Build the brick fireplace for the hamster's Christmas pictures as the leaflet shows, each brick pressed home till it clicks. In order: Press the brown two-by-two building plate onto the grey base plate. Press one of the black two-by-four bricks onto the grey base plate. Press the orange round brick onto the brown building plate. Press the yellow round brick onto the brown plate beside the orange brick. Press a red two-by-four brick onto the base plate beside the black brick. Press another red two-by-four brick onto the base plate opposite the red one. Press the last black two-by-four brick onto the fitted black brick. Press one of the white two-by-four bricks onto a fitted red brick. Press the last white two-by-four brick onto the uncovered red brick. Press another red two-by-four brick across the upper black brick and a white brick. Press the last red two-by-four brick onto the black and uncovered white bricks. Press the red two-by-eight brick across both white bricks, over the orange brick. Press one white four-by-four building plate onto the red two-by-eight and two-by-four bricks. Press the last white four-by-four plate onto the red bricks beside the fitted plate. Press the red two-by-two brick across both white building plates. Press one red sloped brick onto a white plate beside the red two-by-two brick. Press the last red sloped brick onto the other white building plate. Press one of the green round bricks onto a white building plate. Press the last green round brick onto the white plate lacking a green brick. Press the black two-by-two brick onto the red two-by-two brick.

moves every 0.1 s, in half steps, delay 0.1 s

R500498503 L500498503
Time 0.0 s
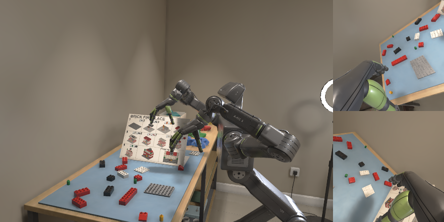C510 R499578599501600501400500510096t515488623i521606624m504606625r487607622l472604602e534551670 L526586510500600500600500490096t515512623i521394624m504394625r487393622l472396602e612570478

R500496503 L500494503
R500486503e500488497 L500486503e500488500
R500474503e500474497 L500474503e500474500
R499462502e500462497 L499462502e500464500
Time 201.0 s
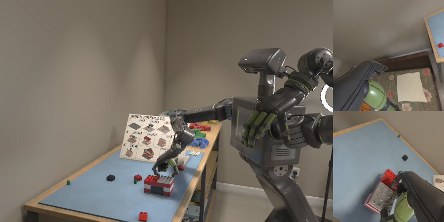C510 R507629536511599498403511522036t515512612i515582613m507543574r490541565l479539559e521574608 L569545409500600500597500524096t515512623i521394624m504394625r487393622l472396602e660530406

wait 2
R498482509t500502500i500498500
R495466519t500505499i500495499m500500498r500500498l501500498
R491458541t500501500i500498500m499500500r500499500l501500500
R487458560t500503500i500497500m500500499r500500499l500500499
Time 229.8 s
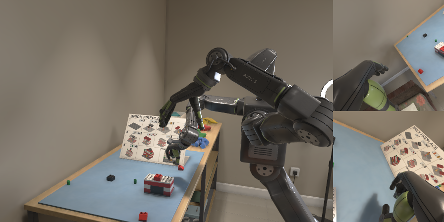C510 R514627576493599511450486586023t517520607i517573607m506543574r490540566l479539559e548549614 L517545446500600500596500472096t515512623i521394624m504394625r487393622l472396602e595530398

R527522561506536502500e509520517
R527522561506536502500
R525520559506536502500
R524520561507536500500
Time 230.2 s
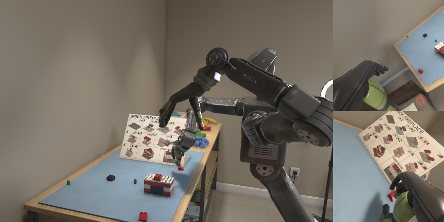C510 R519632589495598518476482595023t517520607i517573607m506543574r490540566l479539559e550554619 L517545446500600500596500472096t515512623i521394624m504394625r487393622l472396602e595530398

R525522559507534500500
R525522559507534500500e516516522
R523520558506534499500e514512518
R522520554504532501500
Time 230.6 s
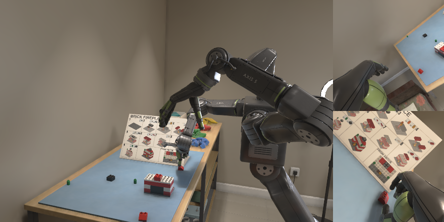C510 R525637602500597523501477597023t517520607i517573607m506543574r490540566l479539559e554559624 L517545446500600500596500472096t515512623i521394624m504394625r487393622l472396602e595530398

R516520538504524501500
R509518522503514500500
R504512508
R503504502500502500500
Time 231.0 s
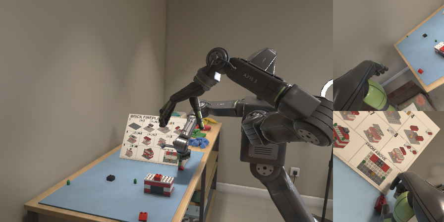C510 R527641609504597525516475595023t517520607i517573607m506543574r490540566l479539559e556562626 L517545446500600500596500472096t515512623i521394624m504394625r487393622l472396602e595530398

hold
hold
R504514498
R504530495500498500500
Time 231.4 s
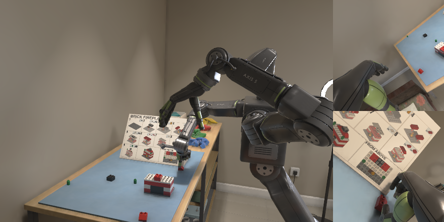C510 R527642609504597525517474595023t517520607i517573607m506543574r490540566l479539559e556563626 L517545446500600500596500472096t515512623i521394624m504394625r487393622l472396602e595530398

R504534495
R501526498
R502514501
hold
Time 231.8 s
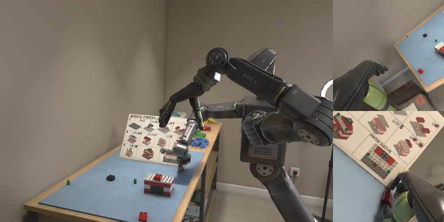C510 R528649608504597525516474595023t517520607i517573607m506543574r490540566l479539559e555567624 L517545446500600500596500472096t515512623i521394624m504394625r487393622l472396602e595530398

hold
Rt500505500i500495500
hold
Rt500505500i500495500
R502500501i500495500
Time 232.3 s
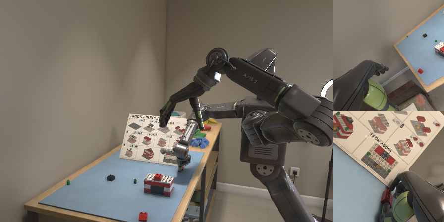C510 R528649608504597525516474595018t517524607i517569608m506543574r490540566l479539559e555567624 L517545446500600500596500472096t515512623i521394624m504394625r487393622l472396602e595530398

Rt500499499i500499499
Rt500502498i500497498m500500497r500501498l500500498
Ri501496498r500500497l501500497
Rt501504499i501495499m500500497r500500497
Rm500500497r500500497l501501497
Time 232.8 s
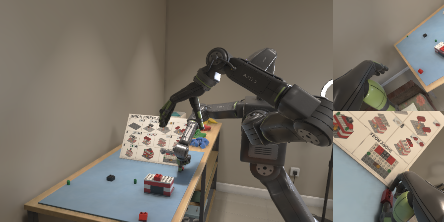C510 R528649608504597525516474595017t517524606i517568607m506543572r490541564l479539558e555567624 L517545446500600500596500472096t515512623i521394624m504394625r487393622l472396602e595530398

Rm500500497r500500497
Rt500504499m500500497r500500497l500500498
R500498500m500500497r500500497l500500498
R494496498
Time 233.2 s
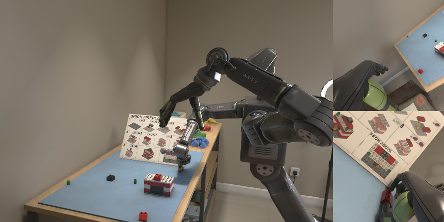C510 R528649608504597525516474595017t517524607i517568607m506543568r490540560l479540554e555567624 L517545446500600500596500472096t515512623i521394624m504394625r487393622l472396602e595530398

R483496492m500500497r500501497l500501498
R470496487
R463498482
R462498481m500501498r499501499l500501499e478498466
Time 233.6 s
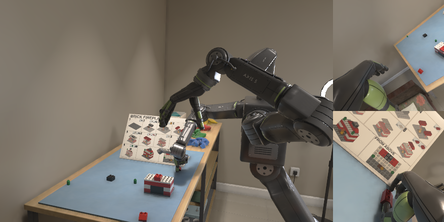C510 R523648606504597525516474595016t517524607i517568607m506543565r490541557l479541552e554568622 L517545446500600500596500472096t515512623i521394624m504394625r487393622l472396602e595530398

R463500482
R471500488
R483502492500498500500t500503499i500497499r500501499
R492502497t500501500i500499500r501500500
